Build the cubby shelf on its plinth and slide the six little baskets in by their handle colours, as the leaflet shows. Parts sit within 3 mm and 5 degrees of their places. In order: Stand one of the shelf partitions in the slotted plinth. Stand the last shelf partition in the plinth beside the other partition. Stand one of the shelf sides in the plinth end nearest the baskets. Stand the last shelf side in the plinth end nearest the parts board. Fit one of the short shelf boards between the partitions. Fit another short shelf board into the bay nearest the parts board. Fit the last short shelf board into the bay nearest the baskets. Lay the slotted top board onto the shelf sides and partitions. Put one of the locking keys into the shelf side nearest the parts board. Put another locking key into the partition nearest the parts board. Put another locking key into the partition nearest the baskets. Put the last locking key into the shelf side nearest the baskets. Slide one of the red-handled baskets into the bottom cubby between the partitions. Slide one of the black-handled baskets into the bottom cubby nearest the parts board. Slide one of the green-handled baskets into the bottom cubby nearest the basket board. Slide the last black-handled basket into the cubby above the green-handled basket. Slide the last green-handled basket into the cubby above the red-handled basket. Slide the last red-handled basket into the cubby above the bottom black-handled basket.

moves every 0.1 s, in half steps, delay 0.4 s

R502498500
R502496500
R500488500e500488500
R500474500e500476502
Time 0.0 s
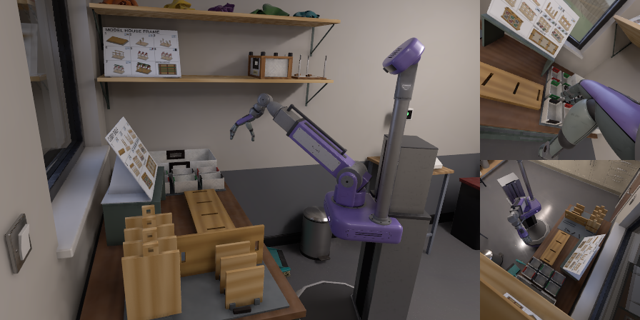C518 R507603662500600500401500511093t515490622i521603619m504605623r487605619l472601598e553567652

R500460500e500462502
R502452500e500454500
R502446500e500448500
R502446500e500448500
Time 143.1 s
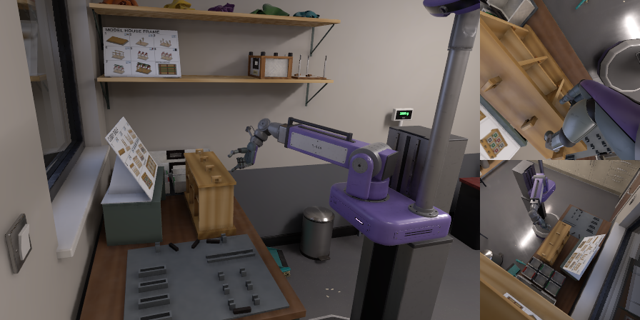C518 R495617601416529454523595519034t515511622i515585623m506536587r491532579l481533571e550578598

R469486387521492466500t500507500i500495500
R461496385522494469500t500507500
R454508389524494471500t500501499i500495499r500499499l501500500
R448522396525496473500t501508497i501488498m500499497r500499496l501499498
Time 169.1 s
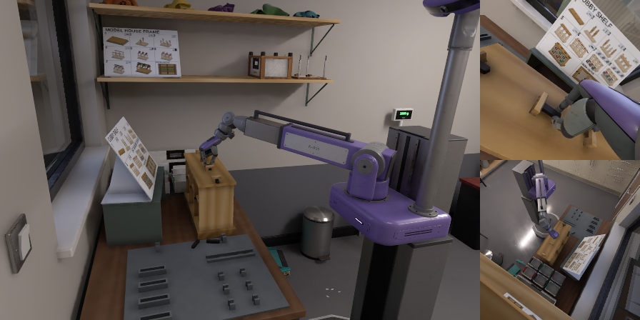C518 R467621605502600498403501477000t515538622i516560622m507533570r492529564l483531556e513573602

R505500487
hold
hold
hold
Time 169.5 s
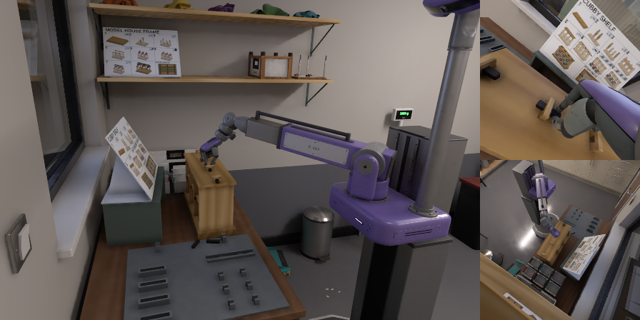C518 R468621601502600498403501476000t515538622i516560622m507533570r492529564l483531556e514573598

Rt501508497i501493498r500500499
Rt499500500i500501500r500499500
Rt500499500r499500500
Rr500500499
Rt501499500i499500500r500500499
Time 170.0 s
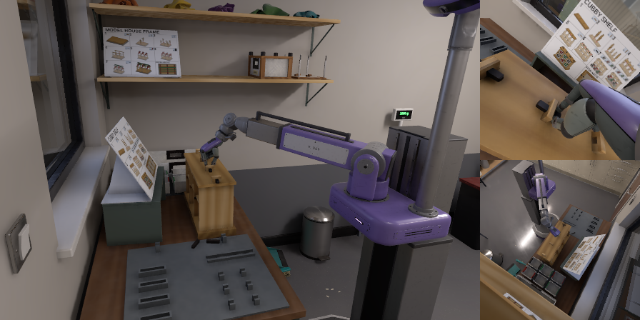C518 R469621600502600498403501476000t515538622i516560622m507533570r492529564l483531556e515573597

Rt501499500i500501500
Rt500495500i499504501m500500501r500500501l500500501
Rt500491500i499507501m500502505r500500503l500500505
Ri499506501m500501510r499502509l500499507
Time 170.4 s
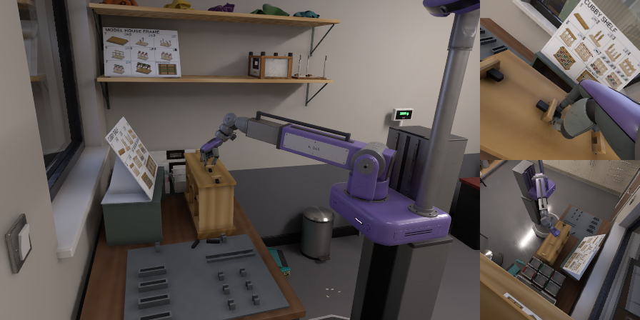C518 R469621600502600498403501476000t515536622i516562622m507533570r492529564l483531556e515573597

Rt500495500i500502500m499502512l500501507
Rr500501505l500501505
R502484499m500501503r500501503
R502458499m500501503r500501503l500501502
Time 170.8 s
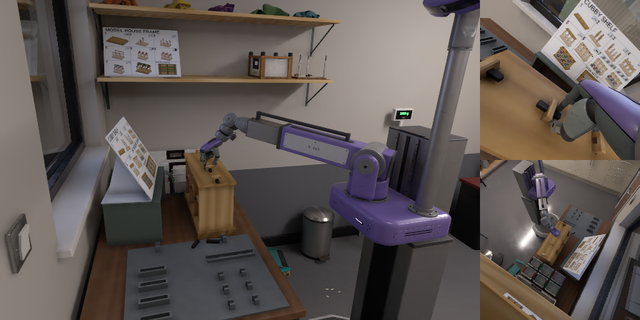C518 R469621600502600498403501476005t515530622i515567623m507534573r492529567l482530559e515573597

R499440489500502500500m500501503r500501504l500501506
R495436472502506499500
R490450444502510499500m500501502l500501504
R485478414503516497500
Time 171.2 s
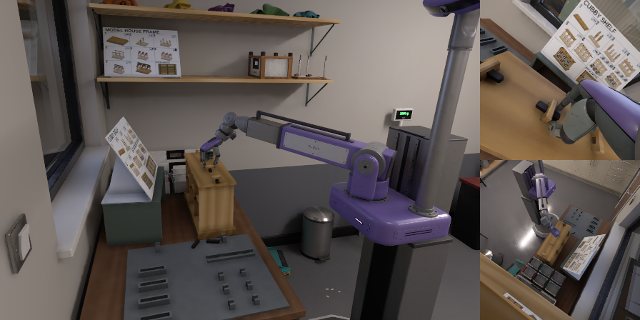C518 R469620600502600498403501476009t515527622i515568623m506535583r492531574l482531565e515573597

R481500396501520496500
R481512388501520496500
R483518390502520499500
R485522391502518499500
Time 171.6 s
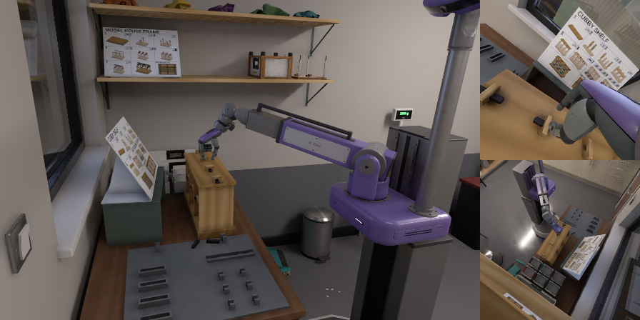C518 R467609592502600499402502481010t515527622i515568623m506536586r492531578l482532570e514563591

R486528395502518499500
R485534399500518500500
R484544401502518500500
R484556407502516500500
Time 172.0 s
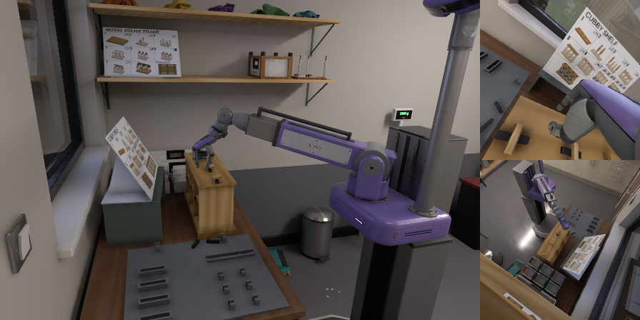C518 R464612570505600501400505496010t515527622i515568623m506536586r492531578l482532570e512564569

R483568419502516500500
R484580432501516502500
R487590445501516502500
R492600459501516504500
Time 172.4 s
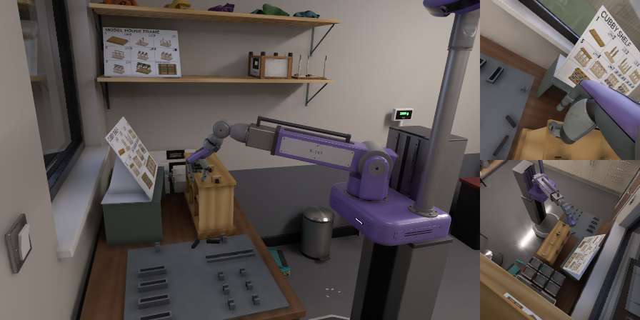C518 R461620549506600502401506509010t515527622i515568623m506536586r492531578l482532570e511570548

R499604473499516506500
R504606484497514505500
R508606494497512505500
R508606500499510506500
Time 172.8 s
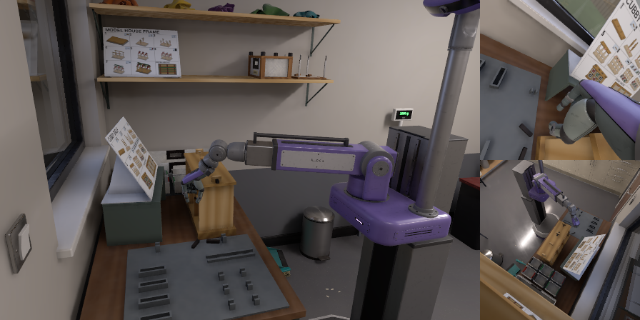C518 R458637535505600502402504520010t515527622i515568623m506536586r492531578l482532570e508583533

R510594502499508504500
R506574501
R504548501
R502520500
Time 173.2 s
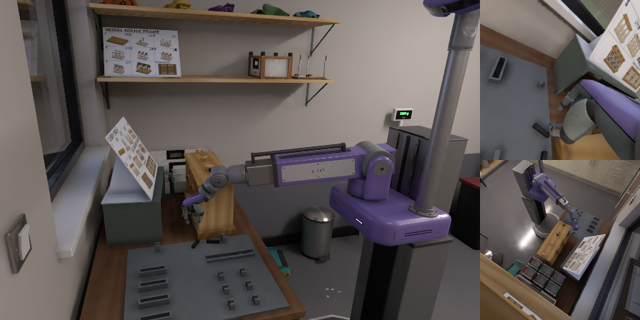C518 R458659532501600500404501529010t515527622i515568623m506536586r492531578l482532570e509602528

hold
hold
R500498502
hold
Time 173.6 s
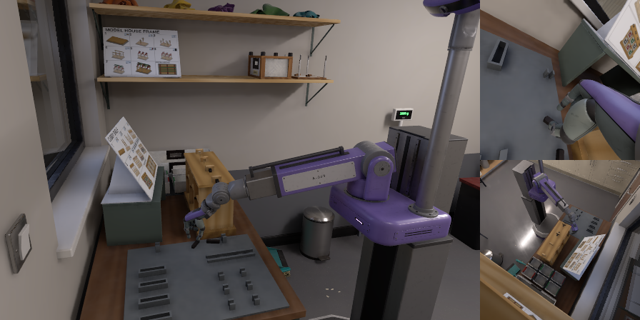C518 R459673532500600500405500532010t515527622i515568623m506536586r492531578l482532570e511616527

R499498504
hold
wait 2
R500518500
R500538500500502502500t500502500i500501500
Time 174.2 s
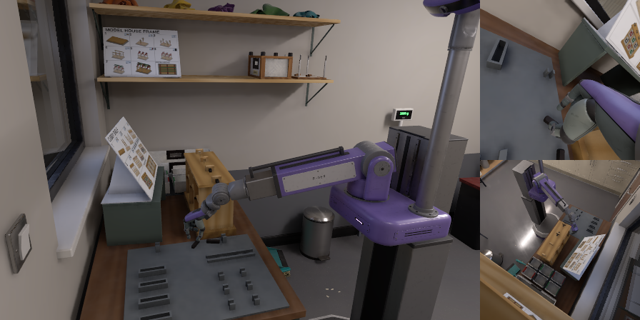C518 R459673533500600500405500532010t515527622i515568623m506536586r492531578l482532570e510617527

R500544500t500506500i500498500
R502536500
R501520502t500505500
Rt499505500i500497500
